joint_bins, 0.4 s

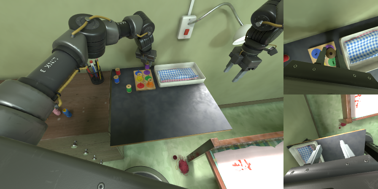R joints 113 20 -130 62 -71 33 -161, 653 -308 162, 0 0 -100, -93 -36 0, 60. L joints 95 5 -108 47 -64 3 127, 744 125 82, 34 -5 -94, -15 -99 0, 29. Torso joints 673. Base. Camera 124 17 563, 60 14 -78, 23 -97 0

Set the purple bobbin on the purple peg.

128 128 128 128 128 128 128 140 117 127 127 125 136 122 126 1 128 128 128 128
